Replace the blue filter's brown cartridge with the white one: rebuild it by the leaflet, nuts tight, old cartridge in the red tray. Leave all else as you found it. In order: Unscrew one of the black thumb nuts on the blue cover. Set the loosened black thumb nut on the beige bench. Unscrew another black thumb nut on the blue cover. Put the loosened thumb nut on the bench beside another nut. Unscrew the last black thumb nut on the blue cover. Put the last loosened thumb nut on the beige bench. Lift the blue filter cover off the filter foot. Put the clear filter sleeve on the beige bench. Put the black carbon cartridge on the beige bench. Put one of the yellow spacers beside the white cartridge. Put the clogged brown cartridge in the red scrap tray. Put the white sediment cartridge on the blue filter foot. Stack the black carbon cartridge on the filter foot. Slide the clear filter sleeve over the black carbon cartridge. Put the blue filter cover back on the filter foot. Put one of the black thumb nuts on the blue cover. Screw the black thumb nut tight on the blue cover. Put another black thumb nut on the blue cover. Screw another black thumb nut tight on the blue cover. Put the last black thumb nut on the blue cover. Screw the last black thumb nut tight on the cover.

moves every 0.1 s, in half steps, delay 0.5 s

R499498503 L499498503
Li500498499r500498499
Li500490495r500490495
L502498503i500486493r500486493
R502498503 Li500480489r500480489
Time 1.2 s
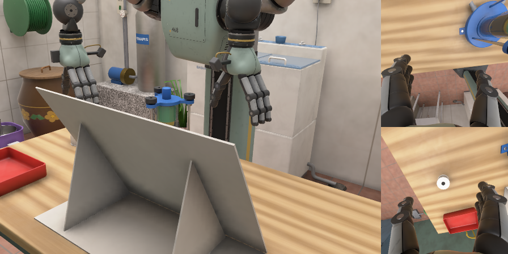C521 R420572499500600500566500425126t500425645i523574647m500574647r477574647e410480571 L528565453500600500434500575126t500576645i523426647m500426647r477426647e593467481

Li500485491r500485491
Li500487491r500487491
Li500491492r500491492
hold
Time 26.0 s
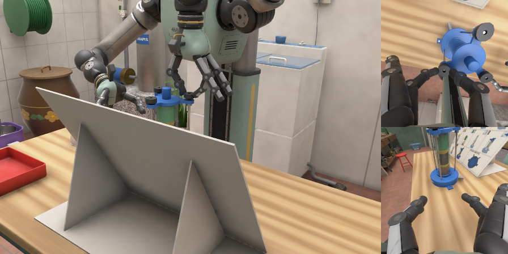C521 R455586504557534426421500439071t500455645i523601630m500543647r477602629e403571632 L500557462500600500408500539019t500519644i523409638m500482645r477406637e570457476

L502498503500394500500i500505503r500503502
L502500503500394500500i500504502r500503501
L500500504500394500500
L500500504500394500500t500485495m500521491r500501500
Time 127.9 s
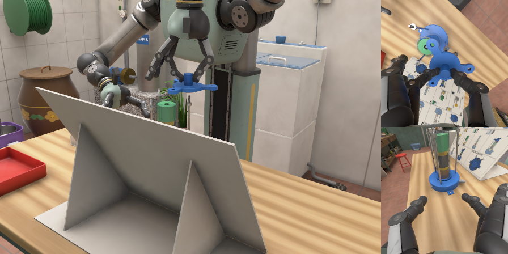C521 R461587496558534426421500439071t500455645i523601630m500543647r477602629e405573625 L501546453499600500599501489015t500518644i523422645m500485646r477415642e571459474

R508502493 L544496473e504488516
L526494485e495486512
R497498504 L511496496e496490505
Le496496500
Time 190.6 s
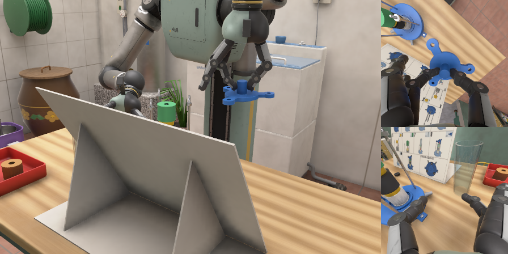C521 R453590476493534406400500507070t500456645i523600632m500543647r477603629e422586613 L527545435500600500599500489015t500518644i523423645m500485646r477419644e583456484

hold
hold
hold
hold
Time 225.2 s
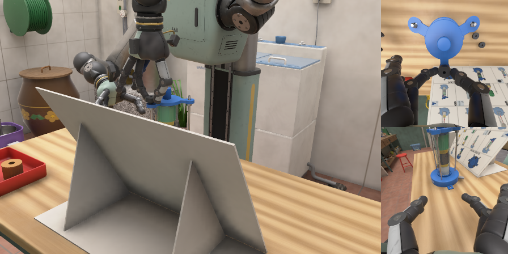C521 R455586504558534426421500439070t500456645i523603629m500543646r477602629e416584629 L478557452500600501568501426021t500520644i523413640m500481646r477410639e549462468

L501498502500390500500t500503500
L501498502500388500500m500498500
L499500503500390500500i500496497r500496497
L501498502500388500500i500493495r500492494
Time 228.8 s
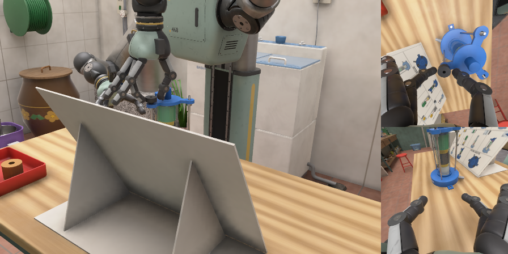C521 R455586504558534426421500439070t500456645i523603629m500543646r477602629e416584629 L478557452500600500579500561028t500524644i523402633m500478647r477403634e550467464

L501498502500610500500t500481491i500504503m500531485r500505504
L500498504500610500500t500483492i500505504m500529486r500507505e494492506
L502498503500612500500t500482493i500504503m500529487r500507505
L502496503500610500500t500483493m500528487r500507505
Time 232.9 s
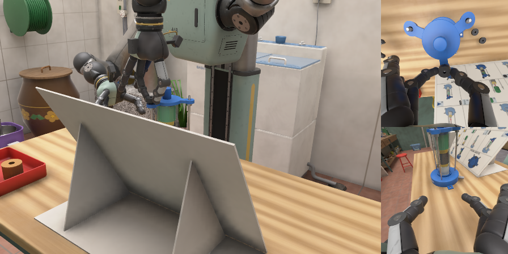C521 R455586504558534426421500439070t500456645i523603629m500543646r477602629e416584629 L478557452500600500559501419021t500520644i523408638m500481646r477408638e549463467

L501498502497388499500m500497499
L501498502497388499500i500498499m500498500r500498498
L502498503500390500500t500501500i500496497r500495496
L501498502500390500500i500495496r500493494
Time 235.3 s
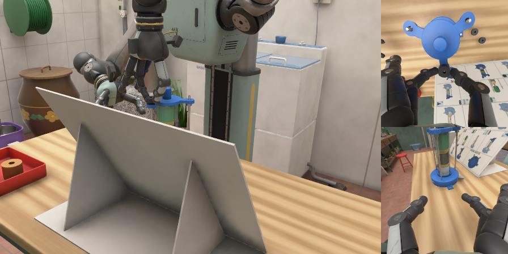C521 R455586504558534426421500439070t500456645i523603629m500543646r477602629e416584629 L478557452500600500559500419023t500521645i523411640m500480646r477411640e549462467

L501498502500388500500m500499500
L499498503500390500500t500502500i500497497m500499500r500496497
L502498503499390498500i500495496r500495496
L502498503499390498500i500494495r500495496
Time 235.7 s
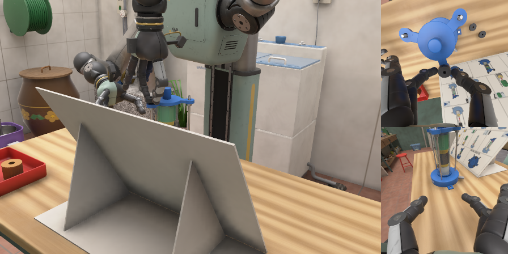C521 R455586504558534426421500439070t500456645i523603629m500543646r477602629e416584629 L478557452500600500563500422026t500523644i523408638m500479646r477407638e549464466

L501498502500388500500t500498501i500491492m500502501r500492493
L501498502500388500500t500497501i500493494m500503501r500493494
L501498502500414500500m500504501
L502498503500458500500t500496500m500505500
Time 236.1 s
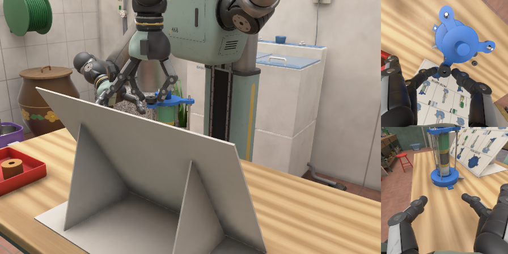C521 R455586504558534426421500439070t500456645i523603629m500543646r477602629e416584629 L478557452500600500600500494028t500523644i523408638m500477646r477407637e550467465

L500498504500514500500m500505498
L500498504500568500500t500490497i500504503m500516494r500502501
L500498504500602500500t500483493i500506505m500527488r500505504
L502498503500612500500t500482492i500506505m500529486r500508507
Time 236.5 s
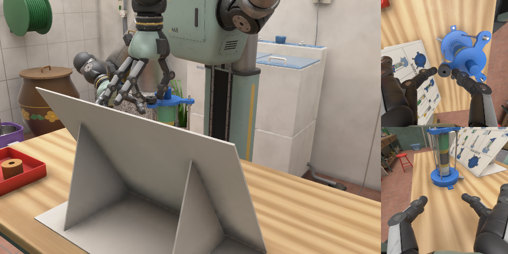C521 R455586504558534426421500439070t500456645i523603629m500543646r477602629e416584629 L478557452500600500572500570027t500523645i523400631m500478647r477401632e550469463

L502496503501612502500t500482493i500506505m500529487r500507505
L502496503501610502500t500483493i500506505m500528487r500505503
L502498503500610500500i500507505m500527488r500504503
L500498504500612500500t500484494i500507504r500507504e490488508
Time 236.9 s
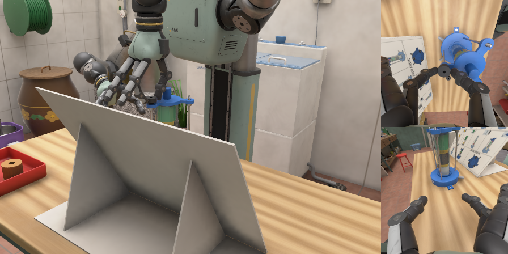C521 R455586504558534426421500439070t500456645i523603629m500543646r477602629e416584629 L478557452500600501575500567022t500520645i523398630m500481646r477398630e550468464

L500496504500610500500t500492497i500501501m500514495r500503502
L502496503500610500500t500499500i500496497m500500501r500498499e496502497
L502498503500586500500t500501500m500499500
L501498502500544500500i500497498
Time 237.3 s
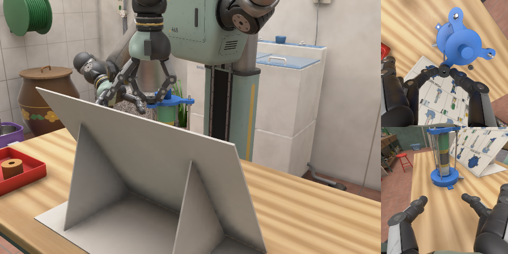C521 R455586504558534426421500439070t500456645i523603629m500543646r477602629e416584629 L478557452500600501599500490019t500519644i523405636m500482646r477409638e549464466

Lt500500499m500499499
L499498503t500501499
Lt500503499m500497499r500500499
Lt500503500m500497500
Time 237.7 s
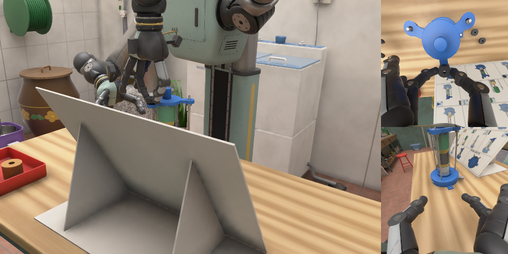C521 R455586504558534426421500439070t500456645i523603629m500543646r477602629e416584629 L478557452500600500560500420021t500520645i523409638m500481647r477412640e549462467

L501498502500492500500t500503500r500500499
L501498502500454500500i500497498r500495497
L501498502500412500500i500495496r500493495
L501498502498392501500t500501501i500494495r500492494e504522486
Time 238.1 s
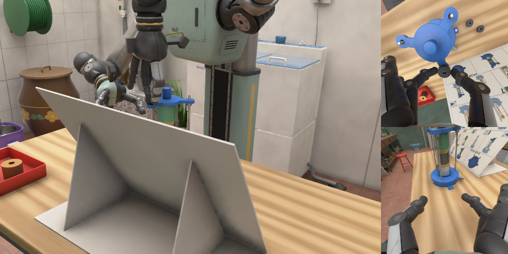C521 R455586504558534426421500439070t500456645i523603629m500543646r477602629e416584629 L478557452500600500543500410025t500522644i523405636m500479646r477408638e548462467

L502498503498390501500i500495496r500495495
L502500503500388500500i500496497m500499500r500494495
L501498502500388500500
L499498503500390500500r500495495e495500498
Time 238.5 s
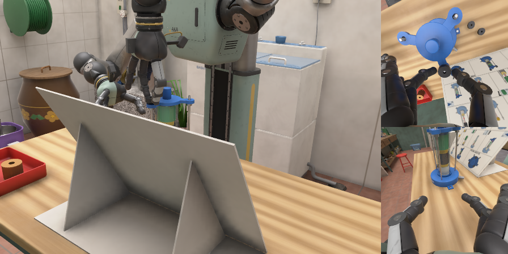C521 R455586504558534426421500439070t500456645i523603629m500543646r477602629e416584629 L478557452500600500556500417030t500525644i523405636m500477646r477408637e548463467

L502498503499390498500t500498500i500499499m500501500r500497497
L502498503499388498500t500495500m500504500
L501498502500396500500t500495500
L501498502500436500500t500495500m500504500
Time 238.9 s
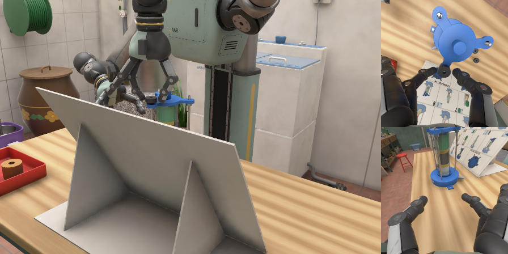C521 R455586504558534426421500439070t500456645i523603629m500543646r477602629e416584629 L478557452500600500599500484031t500526645i523399630m500476646r477403634e550467465

L501498502500484500500t500496500m500504500
L500498504500542500500t500496498i500501500m500506498
L500498504500588500500t500488495i500504504m500518493r500500499
L501498502501608502500t500481492i500506505m500528487r500503502
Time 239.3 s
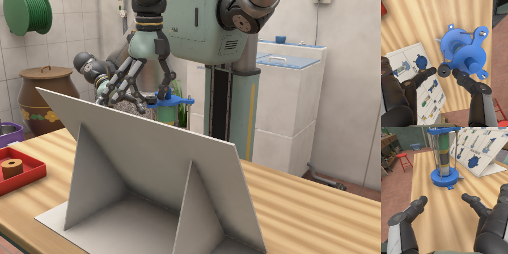C521 R455586504558534426421500439070t500456645i523603629m500543646r477602629e416584629 L478557452500600500579500562030t500524645i523398629m500477646r477401632e549468464

L501498502501612502500t500481492i500506505m500530486r500505504e497490506
L501496502500612500500t500480492i500506505r500505503
L501496502500610500500i500506505r500503502
L501498502501612502500i500507505r500502501
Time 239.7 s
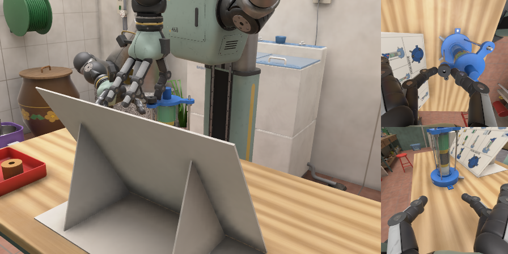C521 R455586504558534426421500439070t500456645i523603629m500543646r477602629e416584629 L478557452500600500568500573024t500521645i523398629m500479647r477401632e549468464

L499498503501612502500t500485494i500504503m500523491
L500496504498612501500t500495499i500499499m500508498e496502500
L500496504500602500500t500501500i500495496m500499500r500496497
L501498502500564500500
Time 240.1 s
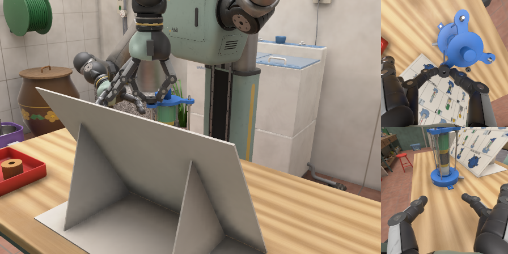C521 R455586504558534426421500439070t500456645i523603629m500543646r477602629e416584629 L478557452500600500600500500019t500519644i523404635m500482646r477408638e549465466

L500498504500516500500t500500499i500497498
L500498504500458500500t500501499m500500499e499514489
L501498502500412500500t500502500m500497500
L501500502500394500500t500502499m500497500
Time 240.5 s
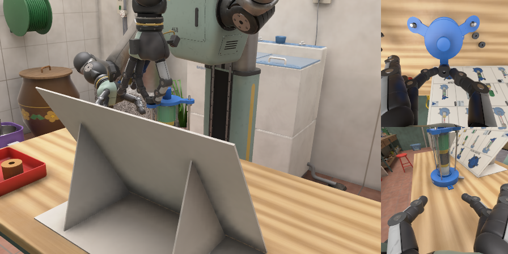C521 R455586504558534426421500439070t500456645i523603629m500543646r477602629e416584629 L478557452500600500567500426020t500520644i523409639m500481646r477415642e549462467

L501498502500390500500
L502498503499388498500
L500498504499388498500t500502500i500497497r500490493
L501498502499388498500t500502501i500496496m500499501r500486490
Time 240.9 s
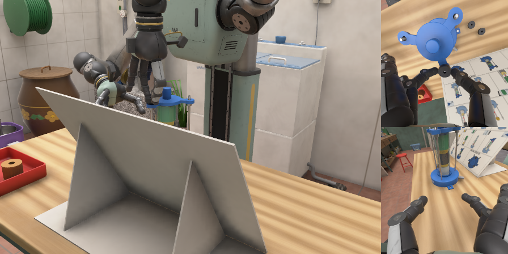C521 R455586504558534426421500439070t500456645i523603629m500543646r477602629e416584629 L478557452500600500556500417024t500522645i523404635m500480646r477415643e549463467

L501498502498390501500t500501501i500493494m500500501r500483487
L501498502498388501500t500497501m500503501
L502498503500398500500m500505500e497496502
L502498503500436500500t500496500m500505500
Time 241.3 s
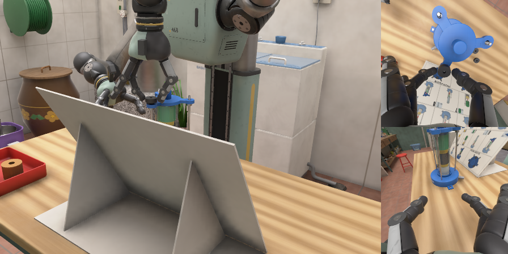C521 R455586504558534426421500439070t500456645i523603629m500543646r477602629e416584629 L478557452500600500599500483029t500524644i523404635m500477646r477415643e549466465

L500498504500484500500t500495500m500501500
L501498502500542500500t500496498i500501501m500508497r500498498
L501498502500588500500t500491497i500504503m500517494r500502501
L501498502500608500500t500486494i500507506m500525489r500505504
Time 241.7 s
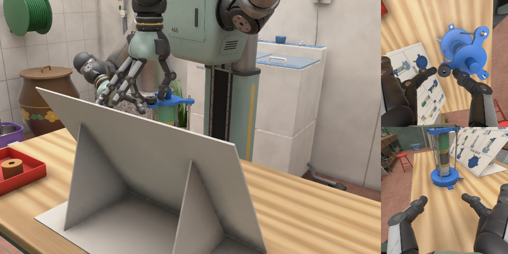C521 R455586504558534426421500439070t500456645i523603629m500543646r477602629e416584629 L478557452500600500578500562030t500525645i523398630m500477647r477402633e550469463

L502498503500612500500t500483493m500527488r500507505e496492505
L502498503501612502500t500482492i500506505m500529486r500505504
L501498502501612502500t500481492i500506505m500530486r500503502
L501496502500610500500i500507505r500501501
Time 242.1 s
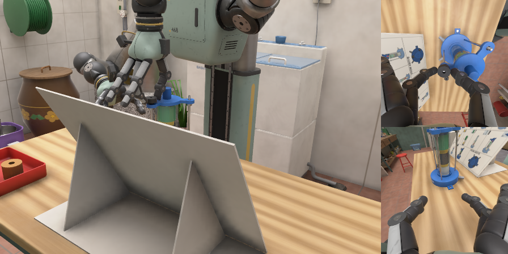C521 R455586504558534426421500439070t500456645i523603629m500543646r477602629e416584629 L478557452500600500569500573025t500521645i523397629m500479647r477399631e549467464

L501496502500610500500t500486495i500504503m500523491e490490508
L501496502500612500500t500495499i500498499m500508498e495506496
L502496503500604500500t500501500i500494496m500499500
L502498503500564500500
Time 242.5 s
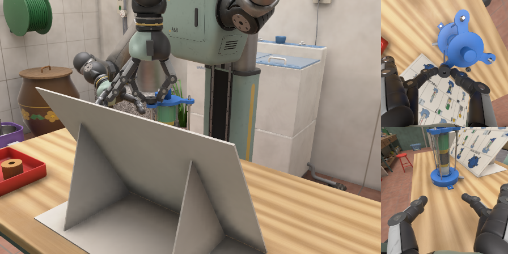C521 R455586504558534426421500439070t500456645i523603629m500543646r477602629e416584629 L478558452500600500600500500021t500520644i523404635m500481646r477409639e549464466

L500498504500516500500t500501499m500500499
L499498503500458500500m500500499
L501498502498412501500t500502500m500498500
L501498502498392501500t500501500m500497500
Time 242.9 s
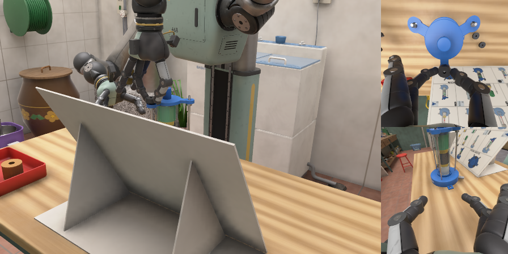C521 R455586504558534426421500439070t500456645i523603629m500543646r477602629e416584629 L478558452500600501567500426022t500521644i523410640m500481646r477410640e549463467

L501498502499390498500i500499499r500498499
L499498503500390500500t500502500i500496496r500493495
L501498502500390500500t500502501i500494495r500490493
L502498503500388500500i500494495r500492494
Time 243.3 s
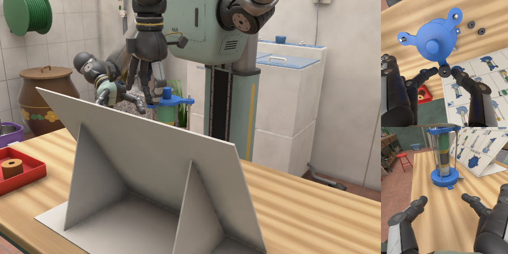C521 R455586504558534426421500439070t500456645i523603629m500543646r477602629e416584629 L478557452500600501556500417026t500523644i523405636m500479646r477410640e549462467

L501498502499388498500t500500501i500495496m500501501r500492493
L499500503500390500500t500496500m500504500
L501500502500398500500t500495500m500504500
L502498503500434500500t500495500m500505500
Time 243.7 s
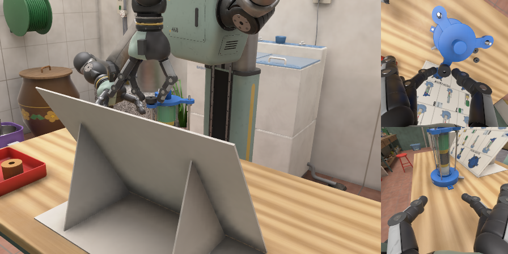C521 R455586504558534426421500439070t500456645i523603629m500543646r477602629e416584629 L478557452500600500599500483029t500524644i523405635m500476646r477409639e549465465

L502498503500484500500t500498500m500503500
L502498503500542500500t500492497i500502502m500513495r500503502e496500500
L502498503500588500500t500485494i500505504m500524489r500506505
L499498503500608500500t500481492i500508506m500530486r500506505
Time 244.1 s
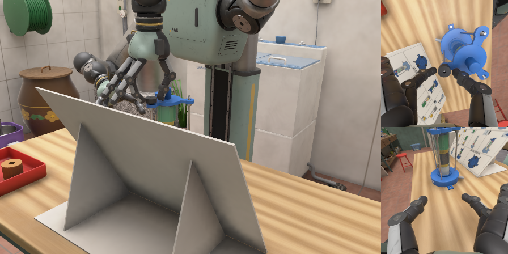C521 R455586504558534426421500439070t500456645i523603629m500543646r477602629e416584629 L478558452500600500579500561029t500525645i523398629m500477647r477400631e549468464

L500496504500612500500i500507505m500529486r500506505
L500496504500610500500t500481492i500506505m500530486r500506505e495488507
L502496503501610502500i500507504r500507505
L502496503501612502500i500507504r500507504
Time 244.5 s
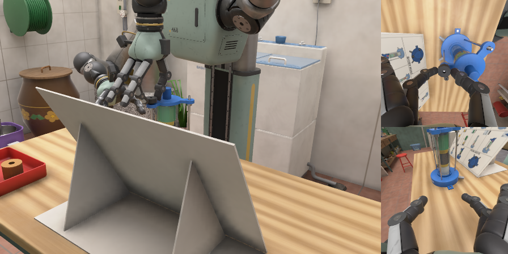C521 R455586504558534426421500439070t500456645i523603629m500543646r477602629e416584629 L478558452500600501568500573023t500521645i523398629m500480647r477398630e550469463

L502496503500612500500t500485494i500504502m500523490r500504503
L500496504500610500500t500495498i500497499m500508497r500498499
L500496504500602500500t500501500i500497499m500500499r500495497e496502497
L502496503500566500500i500496497m500499500
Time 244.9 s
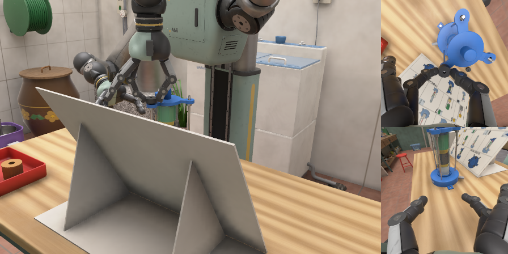C521 R455586504558534426421500439070t500456645i523603629m500543646r477602629e416584629 L478558452500600500600500500019t500519644i523406636m500482646r477405636e549466465

L502498503500524500500t500500499
Lt500500499m500499500
Lt500502500i500498499m500498500
L501498502500492500500t500502500i500499500m500497500
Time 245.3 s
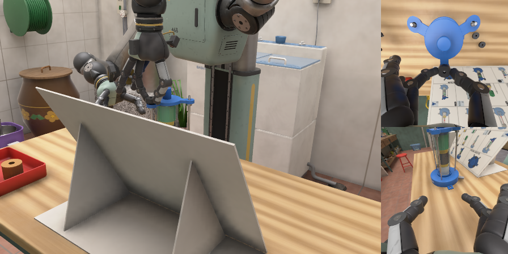C521 R455586504558534426421500439070t500456645i523603629m500543646r477602629e416584629 L478558452500600500568500426020t500520644i523410639m500482646r477410639e548462468

L501498502500454500500t500502500m500498500
L501498502498412501500e500518488
L501498502498392501500i500496497m500499500r500496496
L501498502500390500500t500501500i500494495r500493495
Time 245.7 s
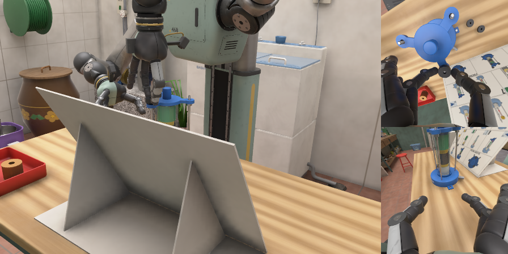C521 R455586504558534426421500439070t500456645i523603629m500543646r477602629e416584629 L478558452500600500543500410024t500522644i523407637m500480646r477407637e549463467

L501498502500390500500t500501501i500494495m500498501r500493494
L501498502499390498500i500496496r500494495
L499498503500390500500i500496496e495502498
L501498502500390500500t500499500i500496496m500502500r500497498
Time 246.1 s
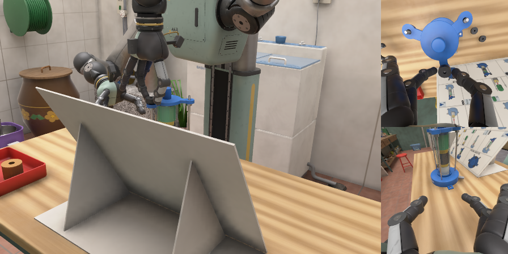C521 R455586504558534426421500439070t500456645i523603629m500543646r477602629e416584629 L478557452500600500571500429029t500524644i523406636m500478646r477407637e549465466

L502498503500390500500t500495500m500506500
L502498503500398500500
L501498502500434500500t500495500m500506500
L501498502500484500500t500498499m500504498r500501501
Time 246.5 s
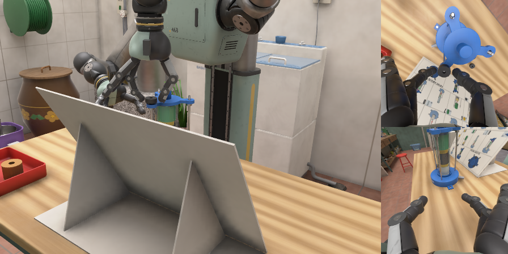C521 R455586504558534426421500439070t500456645i523603629m500543646r477602629e416584629 L478557452500600500600500504031t500525645i523401633m500476647r477400631e550467464

L502498503500542500500t500491497i500498498m500516494r500503503
L502500503500588500500t500484493i500501501m500526488r500506505
L500498504500608500500t500482492i500504503m500529486r500507506e492490507
L500498504500612500500t500482492i500505504r500507505
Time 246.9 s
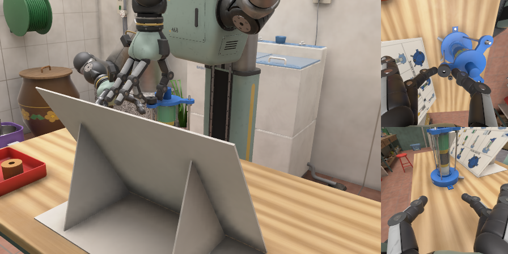C521 R455586504558534426421500439070t500456645i523603629m500543646r477602629e416584629 L478557452500600500566500575026t500523645i523402633m500479647r477397629e550469463

L502498503500612500500t500482493i500505504m500530486r500506505
L502496503500612500500t500481493i500506504r500507505
L500496504500612500500t500481492i500504502r500507504
L502496503501610502500t500486494i500501501m500524490r500504503
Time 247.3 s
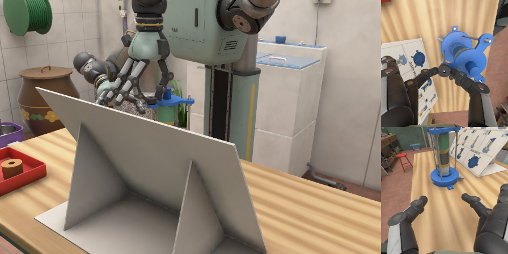C521 R455586504558534426421500439070t500456645i523603629m500543646r477602629e416584629 L478558452500600501581500559021t500520644i523403634m500481646r477399631e550467464

L502496503501610502500t500495498i500498499m500508497r500498499e496494505
L502498503500604500500t500501500m500499500r500495497e496508493
L502498503500564500500i500498499
L500498504500514500500m500499500
